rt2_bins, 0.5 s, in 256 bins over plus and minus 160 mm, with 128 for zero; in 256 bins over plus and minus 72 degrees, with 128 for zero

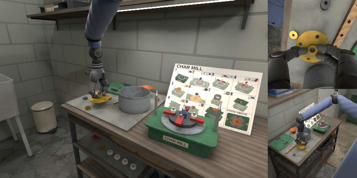R 740 17 71, 1 0 -100, 88 47 1, 22, tips 0 -24 159, 15 21 160, -15 21 160. Base. Camera 351 -758 433, 61 71 -35, 76 -65 1

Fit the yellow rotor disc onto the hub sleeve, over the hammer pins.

0 141 82 187 128 128 130 242 128 128 128 128 128 128 128 128 128 128 128 128
